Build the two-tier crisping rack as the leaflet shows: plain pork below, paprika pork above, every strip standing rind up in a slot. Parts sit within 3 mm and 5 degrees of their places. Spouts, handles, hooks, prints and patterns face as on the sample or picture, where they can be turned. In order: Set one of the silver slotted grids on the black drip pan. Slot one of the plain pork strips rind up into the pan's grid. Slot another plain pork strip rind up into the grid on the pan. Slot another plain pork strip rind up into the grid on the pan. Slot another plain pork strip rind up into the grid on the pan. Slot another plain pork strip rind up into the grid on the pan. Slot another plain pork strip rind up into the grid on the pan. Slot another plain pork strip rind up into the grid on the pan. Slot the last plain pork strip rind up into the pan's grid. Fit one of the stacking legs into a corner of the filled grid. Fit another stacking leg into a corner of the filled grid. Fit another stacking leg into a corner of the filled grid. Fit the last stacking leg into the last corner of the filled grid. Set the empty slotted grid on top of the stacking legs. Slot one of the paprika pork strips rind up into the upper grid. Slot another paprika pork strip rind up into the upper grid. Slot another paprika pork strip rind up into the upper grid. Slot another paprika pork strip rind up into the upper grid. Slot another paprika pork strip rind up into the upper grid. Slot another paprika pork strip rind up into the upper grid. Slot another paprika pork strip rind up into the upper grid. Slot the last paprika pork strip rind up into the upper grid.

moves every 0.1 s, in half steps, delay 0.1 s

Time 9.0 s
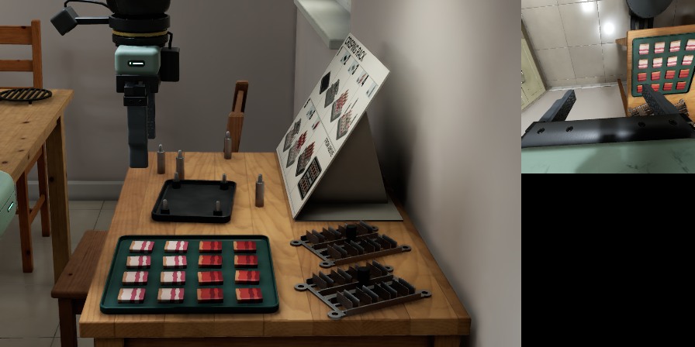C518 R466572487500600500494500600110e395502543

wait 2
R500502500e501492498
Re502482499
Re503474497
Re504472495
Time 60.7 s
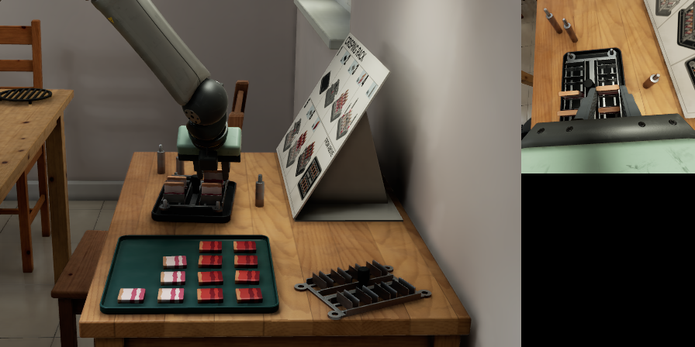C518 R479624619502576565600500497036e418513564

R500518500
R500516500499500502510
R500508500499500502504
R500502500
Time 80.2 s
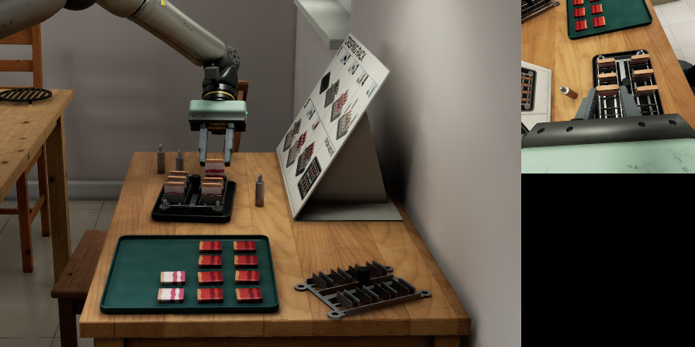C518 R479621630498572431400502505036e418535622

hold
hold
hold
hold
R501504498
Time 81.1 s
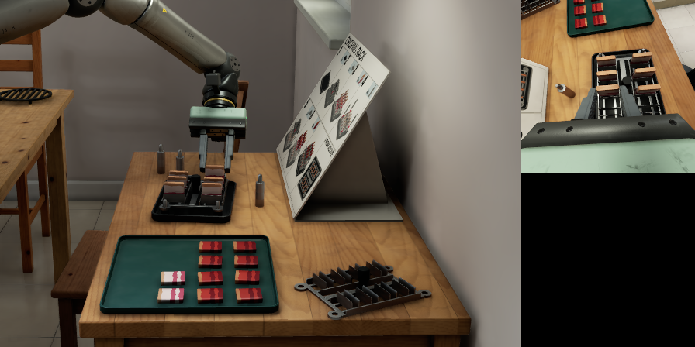C518 R480625630498571429400500503036e418538623

R500516500500502500510
R500508500500500500504
R500502500500500500497
hold
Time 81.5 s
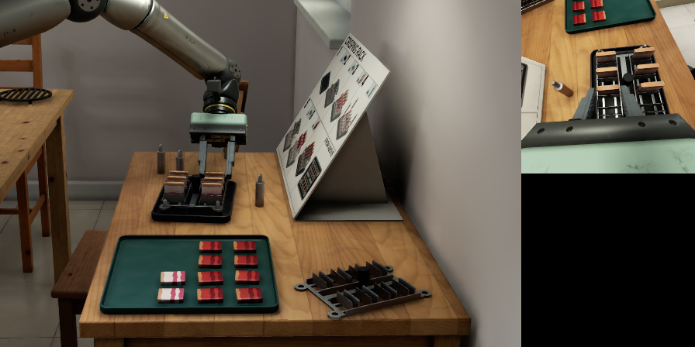C518 R480627630498571429400500503040e419540624

hold
R500500500500500500497
hold
hold
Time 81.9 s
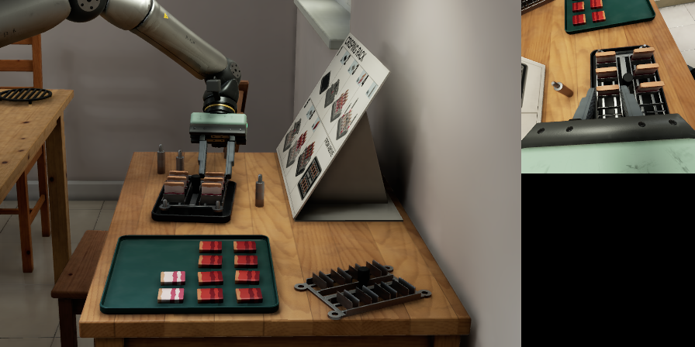C518 R480627630498571429400500504040e419541624

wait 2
R500480500
R500462500502500499500
R499464496511506491500
R499478489519514485500
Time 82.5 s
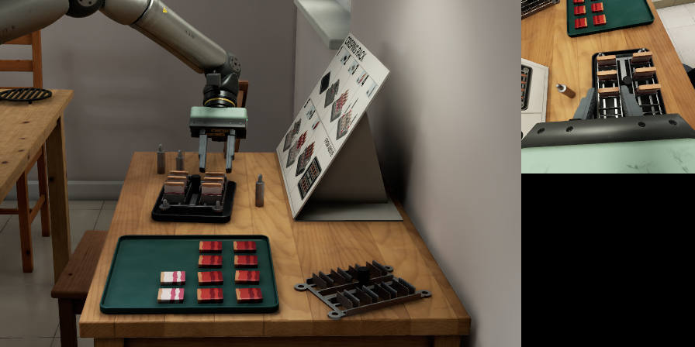C518 R480623630498571430400501504040e418537623

R497486480523518479500
R496490472523518478500e491436452
R495492461525518480500e486434446
R495494453525518480500e482436447
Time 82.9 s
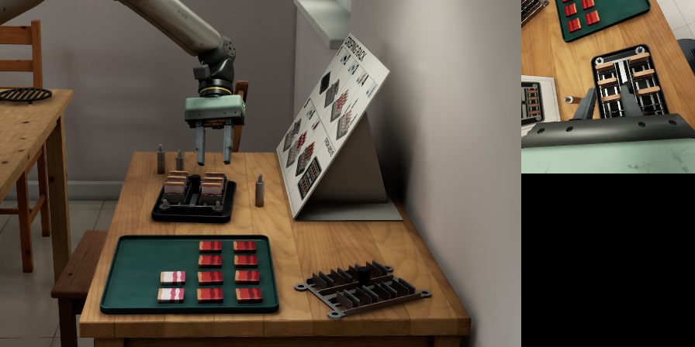C518 R479620626502581442402514517040e416524615

R493496446523520479500
R491498439523520479500
R491502431523522479500
R490502426523522479500
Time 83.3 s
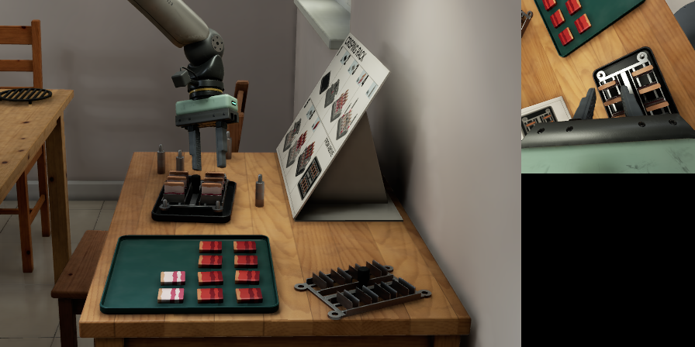C518 R478619615507589455408523532040e411510603

R490504420523522479500
R489506418523522479500
R489508416522522481500
R490510414520522481500
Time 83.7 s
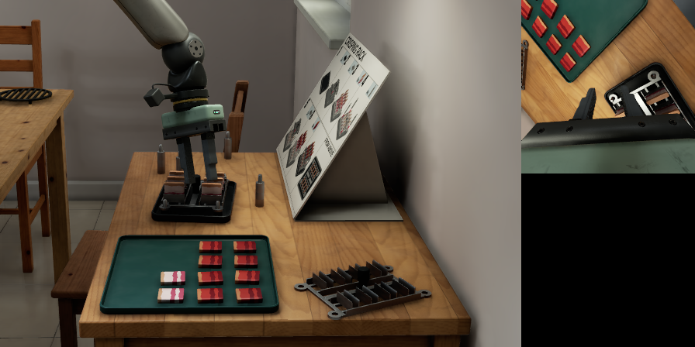C518 R475620596517594471422531554040e405500592

R488512411521522479500
R488512413521522479500
R490512414521522479500
R489514416521522479500
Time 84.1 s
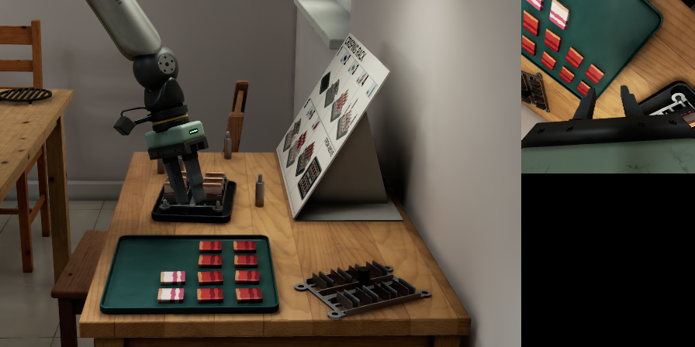C518 R472622577528594482437532571040e401495582

R489514418521522479500
R489514422521522479500
R492514427523520479500
R493514431523520479500
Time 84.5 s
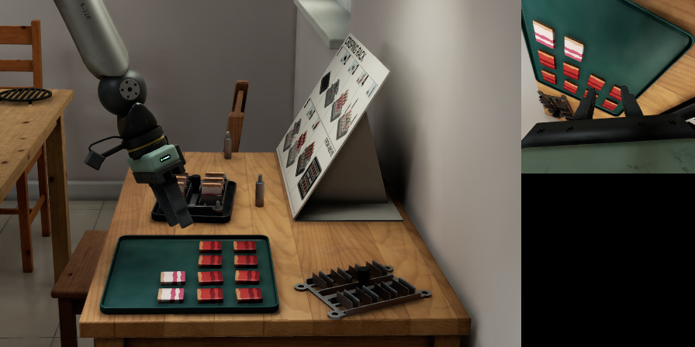C518 R470625560539591490454529584040e400494573

R491514437523518479500
R493516446523518478500
R495516453523518478500
R496514463523518478500
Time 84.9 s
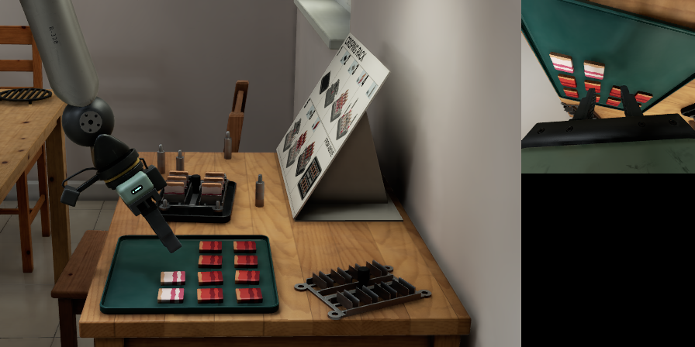C518 R468629544555584500473518595040e401497557

R495512474523516479500
R497510482522514483500
R501506490516510488500
R501504496510506493500
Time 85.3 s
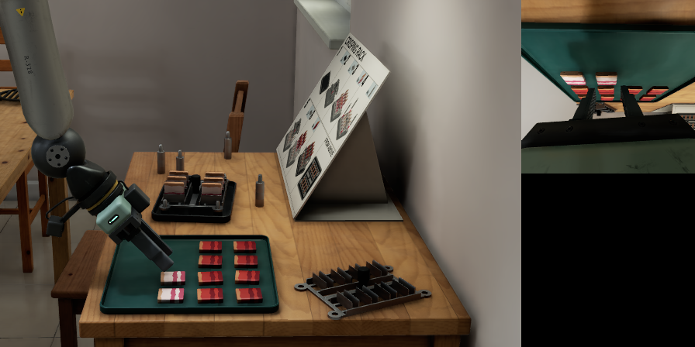C518 R467631538567574505488504599040e401502545

R500502500506504495500
hold
hold
hold
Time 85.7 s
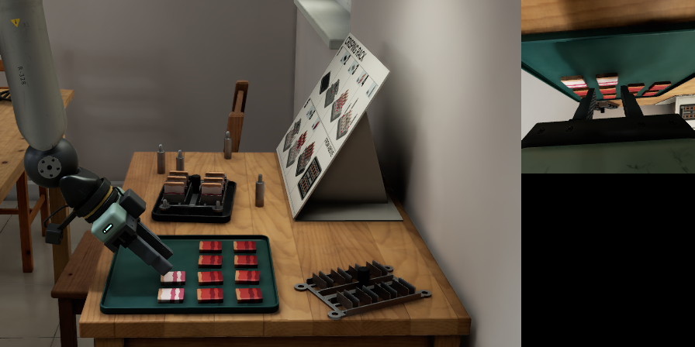C518 R467632538570571507491499600040e402504542

R500510500
R500520500
R500522500
R500516500
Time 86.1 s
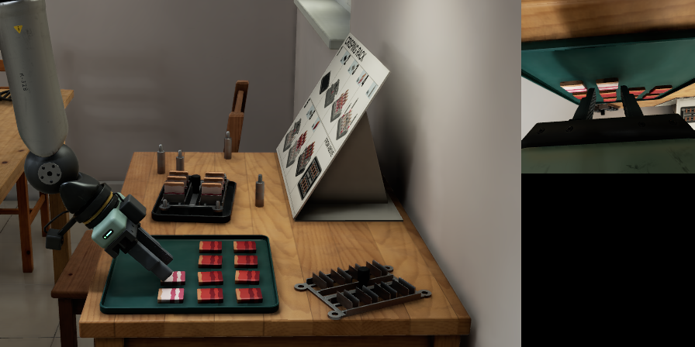C518 R467634537570571507491499600040e403505542

R500512500
R500508500
hold
hold
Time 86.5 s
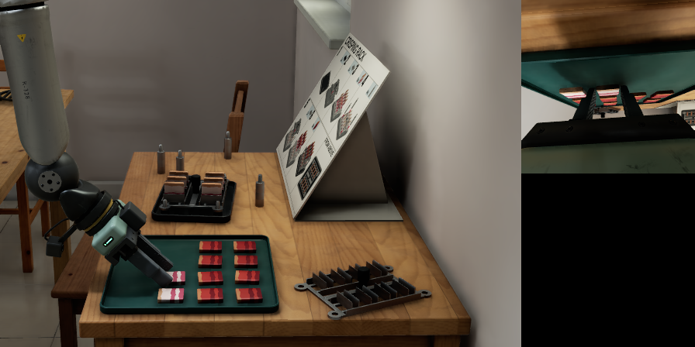C518 R467637537570571507491500600040e405508541

R500500500500500500497
R500500500500500500496
hold
R500500500500500500497
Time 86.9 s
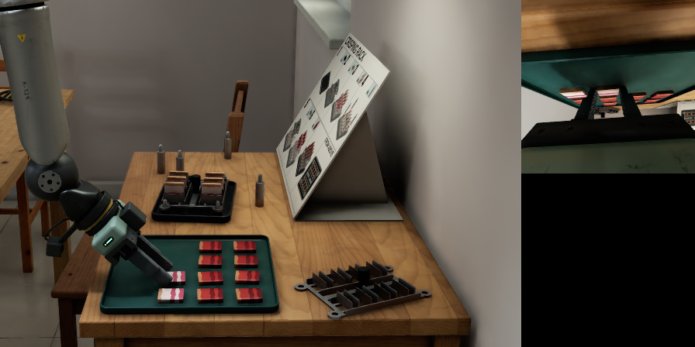C518 R467637537570571507491500600036e405508541

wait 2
R500492500497496503496
R499482502492494506509
R500476508486490513500
R499476516480486519500
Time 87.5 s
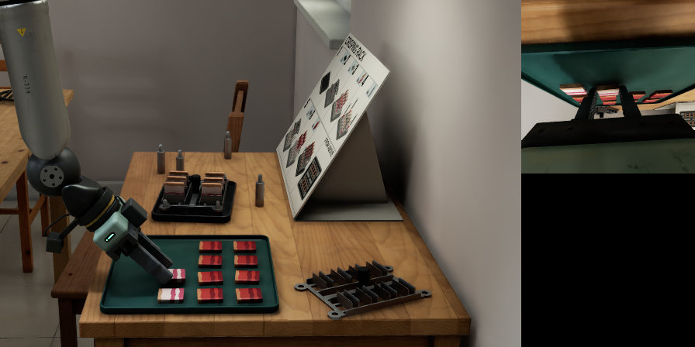C518 R467635538569572506488502599036e404506543

R499474527477484521500
R498474537477484522500
R496472549479482523500
R496470557479482523500
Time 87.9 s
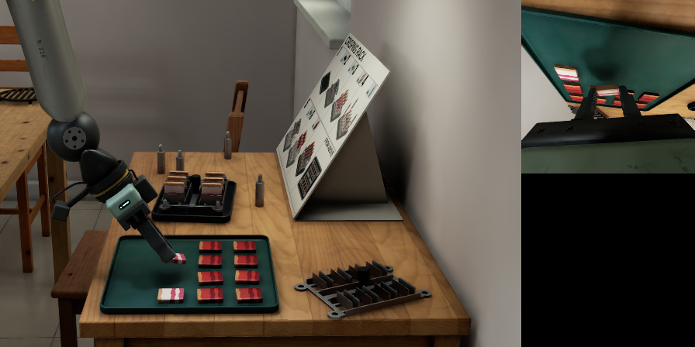C518 R466630543556583501476515596036e400498554

R496470563477482522500
R498472572479480521500
R496472578479480521500
R495472582479480521500
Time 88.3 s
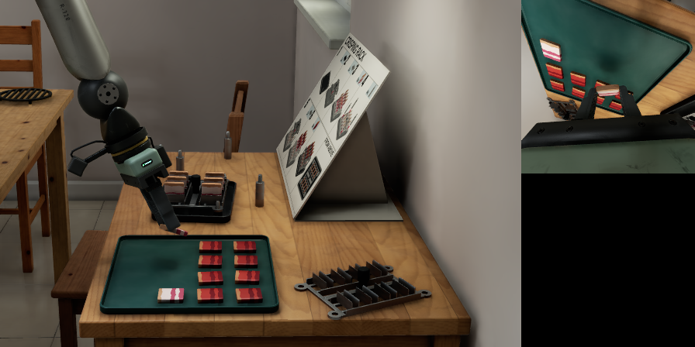C518 R466623558542591494458525588036e396492568

R496472586479478521500
R495474588479478521500
R497476591479478521500e501502532
R495480594479478521500
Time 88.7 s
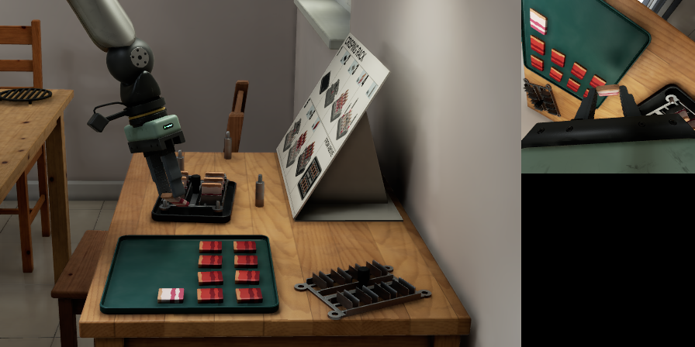C518 R465617576528595485440530575036e393490579

R496482593482478520500
R495484594482478520500
R494486592480476519500
R495490590478476519500
